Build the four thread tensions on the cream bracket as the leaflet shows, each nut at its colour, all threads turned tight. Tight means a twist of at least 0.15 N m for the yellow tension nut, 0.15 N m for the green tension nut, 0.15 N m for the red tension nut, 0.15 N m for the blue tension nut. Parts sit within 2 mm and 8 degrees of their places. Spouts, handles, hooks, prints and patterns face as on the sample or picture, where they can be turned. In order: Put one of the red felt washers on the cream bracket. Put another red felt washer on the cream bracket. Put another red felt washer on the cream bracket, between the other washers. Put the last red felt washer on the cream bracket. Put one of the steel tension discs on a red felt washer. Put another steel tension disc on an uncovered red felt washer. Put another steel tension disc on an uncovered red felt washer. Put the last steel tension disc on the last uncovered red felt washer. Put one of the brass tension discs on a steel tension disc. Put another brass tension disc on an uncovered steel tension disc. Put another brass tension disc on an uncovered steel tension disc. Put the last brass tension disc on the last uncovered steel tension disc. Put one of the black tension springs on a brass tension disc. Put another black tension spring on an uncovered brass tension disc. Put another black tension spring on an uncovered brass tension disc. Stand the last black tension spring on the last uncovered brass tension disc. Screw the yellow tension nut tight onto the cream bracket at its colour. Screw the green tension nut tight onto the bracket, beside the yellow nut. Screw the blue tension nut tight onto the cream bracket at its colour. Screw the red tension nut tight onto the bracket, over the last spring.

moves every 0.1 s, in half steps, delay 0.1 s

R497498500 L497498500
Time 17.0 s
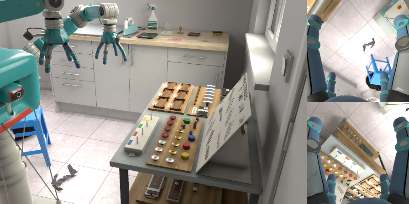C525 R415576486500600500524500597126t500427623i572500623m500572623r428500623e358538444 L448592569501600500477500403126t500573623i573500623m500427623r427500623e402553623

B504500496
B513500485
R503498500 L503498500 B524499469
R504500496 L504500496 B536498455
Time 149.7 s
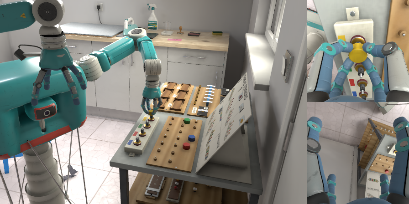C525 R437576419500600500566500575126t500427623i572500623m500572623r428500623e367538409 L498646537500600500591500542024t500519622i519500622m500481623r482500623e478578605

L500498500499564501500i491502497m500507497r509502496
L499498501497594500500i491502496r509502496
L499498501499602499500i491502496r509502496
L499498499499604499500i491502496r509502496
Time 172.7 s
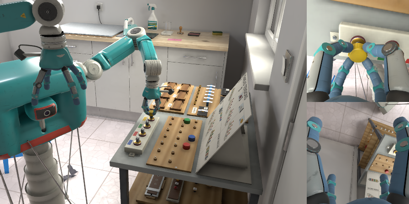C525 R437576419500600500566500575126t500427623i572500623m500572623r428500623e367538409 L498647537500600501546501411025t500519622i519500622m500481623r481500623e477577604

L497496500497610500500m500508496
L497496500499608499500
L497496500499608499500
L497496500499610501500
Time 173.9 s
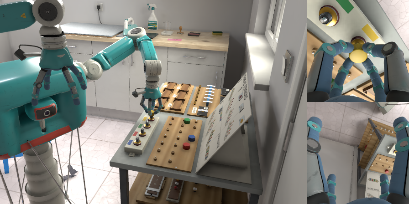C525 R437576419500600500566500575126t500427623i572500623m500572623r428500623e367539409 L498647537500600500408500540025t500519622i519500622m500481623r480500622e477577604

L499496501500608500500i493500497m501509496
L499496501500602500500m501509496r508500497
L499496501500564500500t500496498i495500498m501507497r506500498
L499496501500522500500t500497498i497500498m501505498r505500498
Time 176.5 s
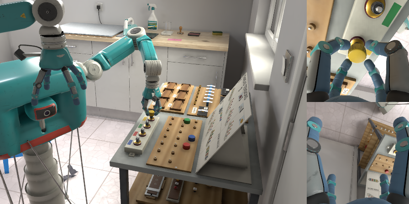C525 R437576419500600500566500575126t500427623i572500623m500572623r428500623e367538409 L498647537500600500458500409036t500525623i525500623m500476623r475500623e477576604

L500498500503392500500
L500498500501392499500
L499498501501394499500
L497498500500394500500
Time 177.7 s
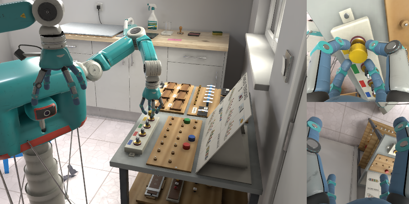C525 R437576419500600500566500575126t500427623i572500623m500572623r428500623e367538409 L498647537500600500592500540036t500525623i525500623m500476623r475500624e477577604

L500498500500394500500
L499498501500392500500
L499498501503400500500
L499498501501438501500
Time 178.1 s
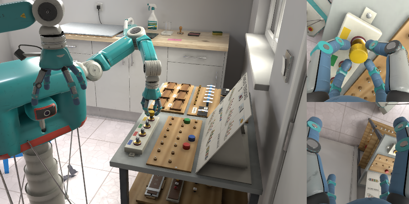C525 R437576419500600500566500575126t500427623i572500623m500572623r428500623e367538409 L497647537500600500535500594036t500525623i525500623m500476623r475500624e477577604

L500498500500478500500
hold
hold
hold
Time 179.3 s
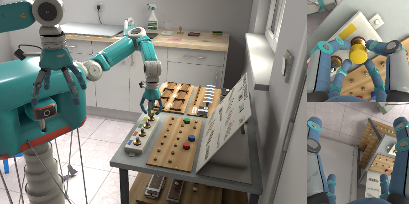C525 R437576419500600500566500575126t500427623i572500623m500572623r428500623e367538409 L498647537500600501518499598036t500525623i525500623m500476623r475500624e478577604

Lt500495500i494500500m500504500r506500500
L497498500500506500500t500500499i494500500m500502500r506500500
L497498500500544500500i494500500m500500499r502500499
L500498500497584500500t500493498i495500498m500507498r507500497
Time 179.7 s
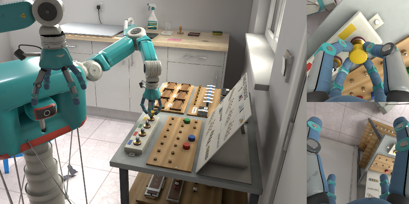C525 R437576419500600500566500575126t500427623i572500623m500572623r428500623e367539409 L498647537500600501524499597027t500521624i519500624m500480624r480500624e478577604

L500498500497600500500t500488496i489500494m500514494r514500493
L500498500499604499500t500485494i484500491m500518491r518500491
L499496499499606499500t500488495i487500493m500515493r515500493
L499496499497606500500
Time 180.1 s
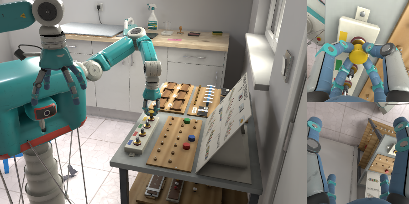C525 R437576419500600500566500575126t500427623i572500623m500572623r428500623e367539409 L498648537500600501584499555022t500518623i518500623m500482623r482500623e478577604

L499496499499604501500i486500493m500515493
L499494499499604501500t500487494i484500492m500517492r516500492
L499494499497606500500t500486493i482500490m500519490r518500490
L499494499497606500500t500485493r519500490
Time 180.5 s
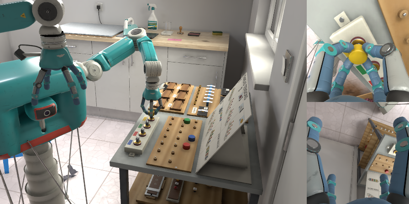C525 R437576419500600500566500575126t500427623i572500623m500572623r428500623e367539409 L498648537499600501598501479022t500518623i518500623m500482623r482500623e478577604

L499494499499604499500m500520489
L499494499497604500500
L497494500497606500500
L497494500497606500500
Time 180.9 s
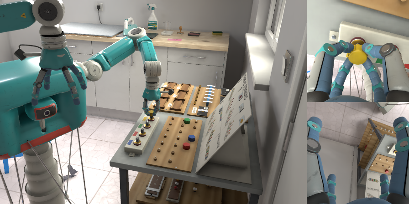C525 R437576419500600500566500575126t500427623i572500623m500572623r428500623e367538409 L498648537500600501554501416022t500518623i518500623m500482623r482500623e477577604

L499494499500606500500
L499494499500604500500
L497494500497604500500
L497494500497606500500
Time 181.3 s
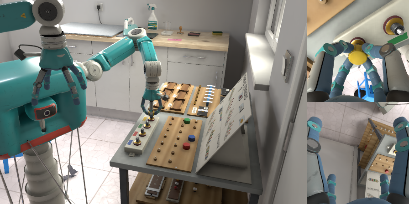C525 R437576419500600500566500575126t500427623i572500623m500572623r428500623e367539409 L498648537500600501478501402022t500518623i518500623m500482623r482500623e477577604

L497494500499606501500
L497494500500604500500
L497494500499604499500
L497494500497606500500t500488494i485500492m500517491r516500492
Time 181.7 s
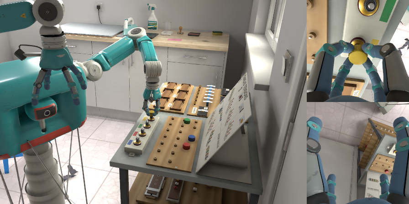C525 R437576419500600500566500575126t500427623i572500623m500572623r428500623e367539409 L498648537500600501415501447022t500518623i518500623m500482623r482500623e477577604

L497494500499606501500t500487493i483500491m500519489r518500490
L497494500500606500500t500486493m500520489r519500490
L497494500499606499500i482500490
L497494500497598500500
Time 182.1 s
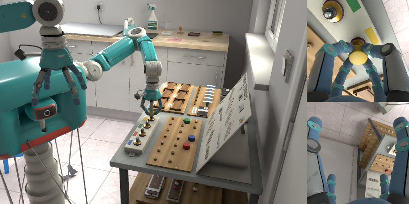C525 R437576419500600500566500575126t500427623i572500623m500572623r428500623e367539409 L498648537500600501403500523021t500518623i518500623m500483623r482500623e478577604

L497494500500562500500
hold
L497492500500506500500
hold
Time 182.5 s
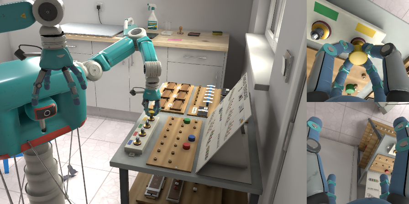C525 R437576419500600500566500575126t500427623i572500623m500572623r428500623e367539409 L498648537500600501418500557021t500518623i517500622m500483623r482500623e478578604

hold
Lt500489495i487500493m500515492r515500493
Lt500496499i495500498m500505498r505500498
Lt500501500i501500500m500499500r499500500
L497492500500494500500t500502500i502500500m500498500r498500500
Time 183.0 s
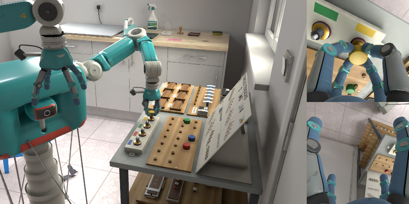C525 R437576419500600500566500575126t500427623i572500623m500572623r428500623e367538409 L498648537500600501418499557024t500518624i518500623m500481623r481500624e478577604

L500484500500456500500t500503500i503500500m500498500r497500500
L504476501500418500500t500504499i504500499m500497499r497500499
L520474502501400499500t500508499i507500500m500494499r494500499
L538478502503396500500t500506499m500494500r495500500
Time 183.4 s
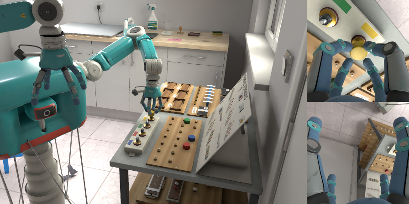C525 R437576419500600500566500575126t500427623i572500623m500572623r428500623e367538409 L500644537500600501400500509032t500523623i522500622m500478623r477500623e477576604

L555490504501394501500
L564498504500396500500t500501500e522536493
L565502505501396499500
L567504504501396499500t500499500
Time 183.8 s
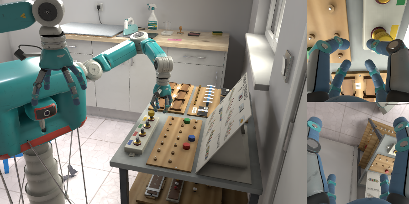C525 R437576419500600500566500575126t500427623i572500623m500572623r428500623e367539409 L513643537500600500424500435040t500527623i527500623m500474623r474500623e482584602

L568506505501396499500
L568504505501396499500
L567502504503394500500
L565504505501394499500
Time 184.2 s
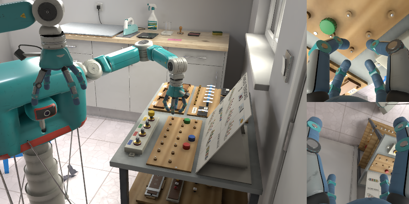C525 R437576419500600500566500575126t500427623i572500623m500572623r428500623e367539409 L528644538499600500493500400039t500527623i527500623m500473623r473500623e488593598

L561508504501396499500
L553514505501396499500
L536522503501396499500
L517528502501396499500
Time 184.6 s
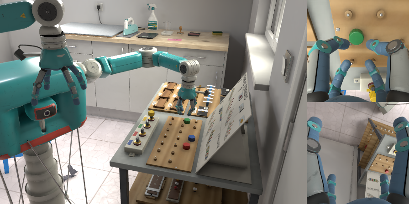C525 R437576419500600500566500575126t500427623i572500623m500572623r428500623e367539409 L539648539500600500566500425039t500526623i527500623m500473623r473500623e492599593

L507524501501396499500
L501516501500402500500
L499506501500438500500
L497500500
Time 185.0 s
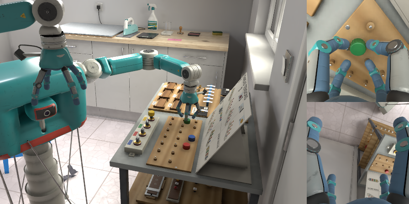C525 R437576419500600500566500575126t500427623i572500623m500572623r428500623e367539409 L541653539500600500598500481039t500526623i527500623m500473623r473500623e492601593

hold
hold
L500506500
L500516500500500500500
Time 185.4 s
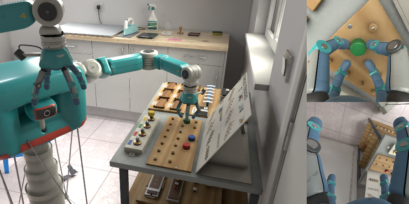C525 R437576419500600500566500575126t500427623i572500623m500572623r428500623e367539409 L540653539500600500598500482039t500526623i527500623m500473623r473500623e492601593

L497520500
L497516500
L499508501
hold
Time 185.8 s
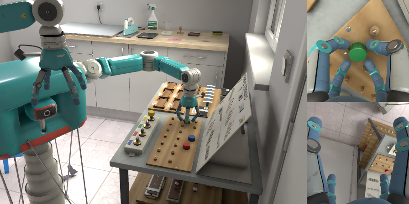C525 R437576419500600500566500575126t500427623i572500623m500572623r428500623e367539409 L540657539500600500598500482039t500526623i527500623m500473623r473500623e492603593

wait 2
Lt500496500i496500500m500505500r506500500
hold
Lt500496500i496500500
Lt500496500i495500500m500505500r506500499
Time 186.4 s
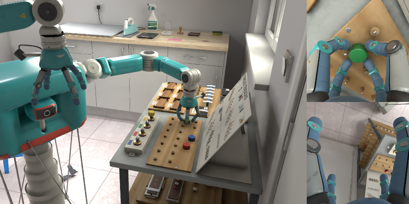C525 R437576419500600500566500575126t500427623i572500623m500572623r428500623e367539409 L540657539500600500598500482033t500523623i524500623m500477623r478500624e492603593

Lt500496500m500505500
Lt500496500i495500500r503500500
L500486500t500499500i497500499m500503499r503500499
L499474501t500497498i494500497m500506497r508500497
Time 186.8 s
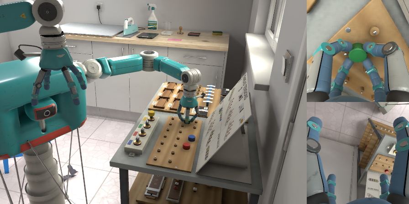C525 R437576419500600500566500575126t500427623i572500623m500572623r428500623e367539409 L540657539500600500598500482026t500520623i520500623m500480624r480500624e492603593

L497460500500494500500
L496448499500488500500r507500497
L484430494500486500500m500504498
L467420489500486500500
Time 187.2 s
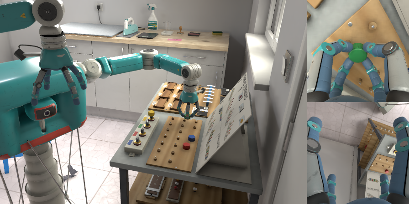C525 R437576419500600500566500575126t500427623i572500623m500572623r428500623e367539409 L540648539500600500599500488025t500520622i520500622m500481623r482500623e492598593

L441436476500486500500
L416464467500484500500i495500498
L406486464501484501500
L403494464501486501500t500496499i494500498m500506498r507500497
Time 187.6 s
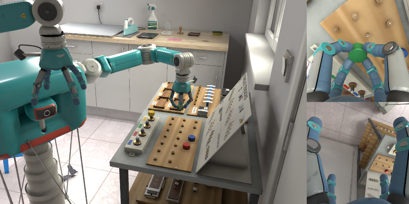C525 R437576419500600500566500575126t500427623i572500623m500572623r428500623e367539409 L525637533501600500600499499025t500520622i520500622m500481622r482500623e490593595

L403496461500486500500t500495498i493500497m500507497r508500496
L405496462499484501500t500496499i494500498m500506498r507500497
L412496466499484501500t500496498i493500497m500506497r508500496
L422498470500486500500i494500498m500505498r507500497
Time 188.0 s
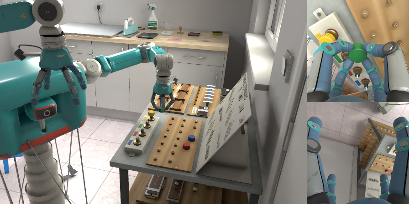C525 R437576419500600500566500575126t500427623i572500623m500572623r428500623e367539409 L505637524500600500599500510025t500520622i520500622m500481622r482500623e491593594

L441498476501486501500t500497498i495500498m500504498r506500497
L462496485500486503500t500497499
L481498494499490501500
hold
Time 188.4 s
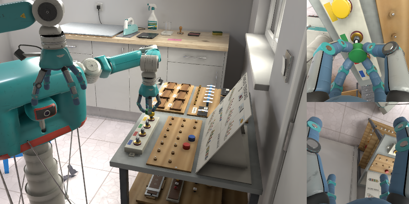C525 R437576419500600500566500575126t500427623i572500623m500572623r428500623e367539409 L494637520500600500598500520025t500520622i520500622m500481622r482500622e493595591

hold
hold
L500514500
L499532501
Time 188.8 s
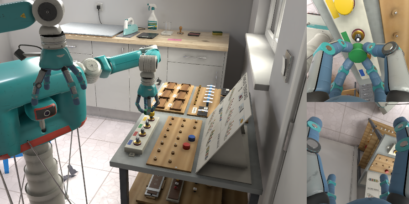C525 R437576419500600500566500575126t500427623i572500623m500572623r428500623e367539409 L493637520500600500598500521025t500520622i520500622m500481622r482500622e493595591

L499534501
L499526501
L497516500
L497510500
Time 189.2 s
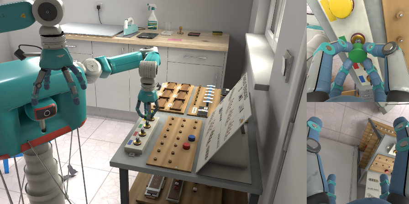C525 R437576419500600500566500575126t500427623i572500623m500572623r428500623e367539409 L493644520500600500598500521025t500520622i520500622m500481622r482500622e493597592

L500508500
L499508501
hold
hold
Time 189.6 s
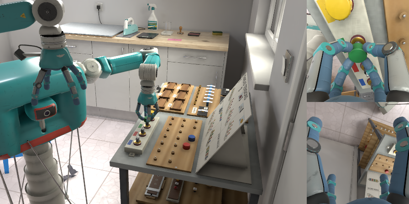C525 R437576419500600500566500575126t500427623i572500623m500572623r428500623e367539409 L493646520500600500598500521025t500520622i520500622m500481622r482500622e493598592

L500498500500544500500t500496498i494501497m500505498r507501497
L500498500500588500500i495501498m500504499r506501498
L499498501497604500500t500497499i495501498r506501498
L499498501497604500500i495501499r506501498
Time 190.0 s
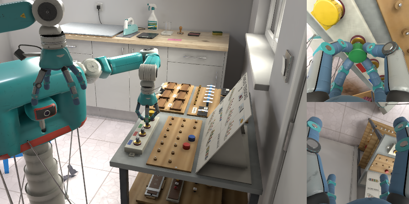C525 R437576419500600500566500575126t500427623i572500623m500572623r428500623e367539409 L493646520500600501598500479025t500519622i520500622m500481622r482500622e493599592

L500498500497604500500i495501498r506501498e499496501
L500498500500606500500
L500498500499606499500
L500498500497604500500
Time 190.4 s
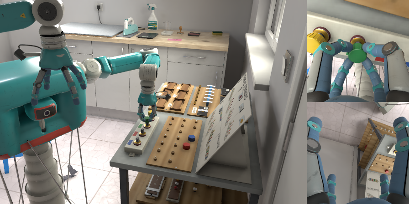C525 R437576419500600500566500575126t500427623i572500623m500572623r428500623e367539409 L493646520500600501554501416025t500519622i520500622m500481623r482500623e493599592

L500498500497604500500
L500498500497606500500t500496498i494501498m500507497r508501497
L499498499499606499500t500497499i495501499m500506498r507501497
L499498499499604499500t500496498i494501498m500507497r508501496
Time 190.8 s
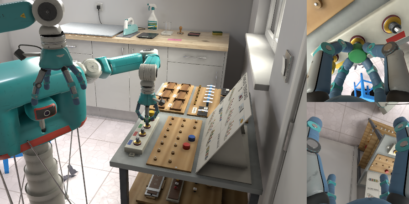C525 R437576419500600500566500575126t500427623i572500623m500572623r428500623e367539409 L493646520500600500478500402025t500519622i520500622m500481623r481500623e493600592

L499498499499604501500i493501497r509501496
L499498499499606501500t500495498i493501497m500508497r510501496
L499498499497606500500i493501497r510501496
L499498499497606500500r510501496
